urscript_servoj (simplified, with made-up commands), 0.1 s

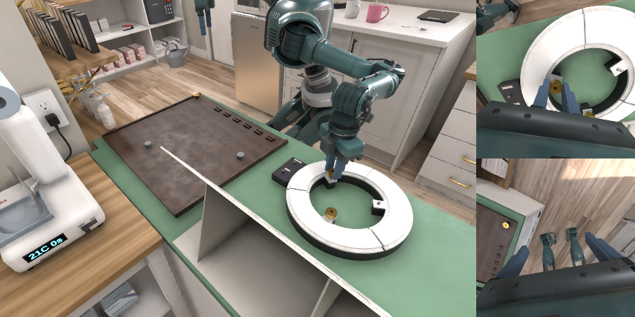R joints 120 18 -92 90 -61 97 -107, 415 -28 233, 0 0 -100, 0 -100 0, 110. L joints 101 147 -83 95 81 -104 152, -36 663 61, 0 0 -100, -43 90 0, 24. Torso joints 301. Base. Camera 130 1200 559, 11 -75 -65, -99 -11 -5
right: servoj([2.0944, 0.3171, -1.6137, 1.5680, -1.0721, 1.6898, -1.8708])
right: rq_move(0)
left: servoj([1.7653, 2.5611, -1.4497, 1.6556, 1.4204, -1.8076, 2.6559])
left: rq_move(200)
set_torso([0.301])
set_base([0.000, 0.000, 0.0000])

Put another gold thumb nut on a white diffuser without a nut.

left: servoj([1.8080, 2.5589, -1.4534, 1.6553, 1.3849, -1.8317, 2.6494])
left: rq_move(255)
